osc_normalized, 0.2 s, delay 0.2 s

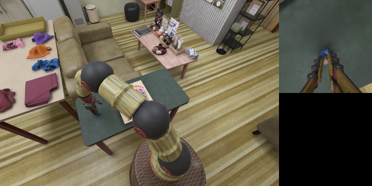R 601 231 35, 0 0 -100, -85 53 0, 11. Base. Camera 41 159 966, 48 -29 -83, -50 -87 1

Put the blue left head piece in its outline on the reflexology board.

[0.005, -0.015, 0.018, 0.000, 0.000, 0.000, 0.90, 0.000, 0.000, 0.000]
